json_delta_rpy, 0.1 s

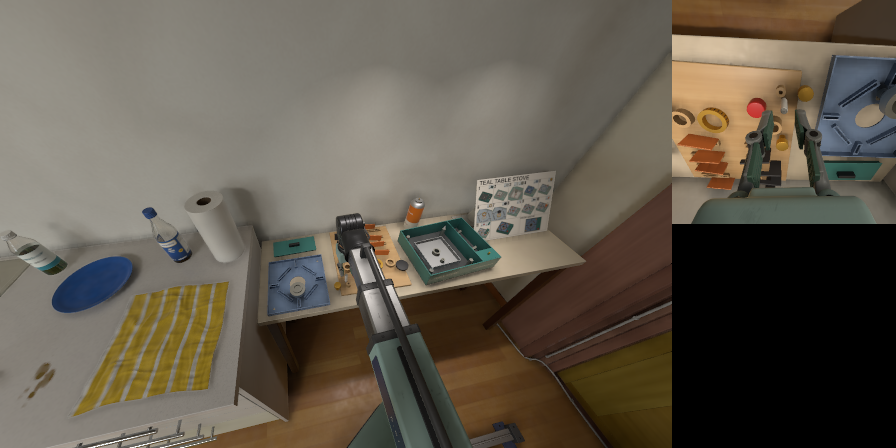R 354 549 96, 0 0 -100, -89 45 0, 28. Base. Camera 10 230 789, 48 53 -70, 74 -67 0

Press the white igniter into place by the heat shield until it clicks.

{"arm": {"position": {"x": -0.7, "y": 0.7, "z": -11.0}, "rotation": {"roll": 0.0, "pitch": 0.0, "yaw": -1.5}}}
